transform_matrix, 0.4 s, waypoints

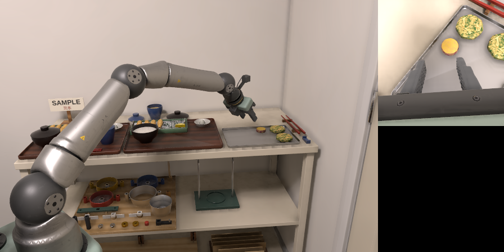R 856 -28 902, 67 -3 -74, -5 -100 0, 47. Base. Camera -138 -672 1333, 66 65 -37, 69 -72 -4
matrix: 0.742 -0.046 0.669 0.856 -0.032 -0.999 -0.034 -0.028 0.670 0.004 -0.743 0.902; gripper: 0.047
base: 0.000 0.000 0.000

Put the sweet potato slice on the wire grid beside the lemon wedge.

matrix: 0.742 0.023 0.670 0.869 0.020 -1.000 0.013 -0.052 0.670 0.004 -0.743 0.902
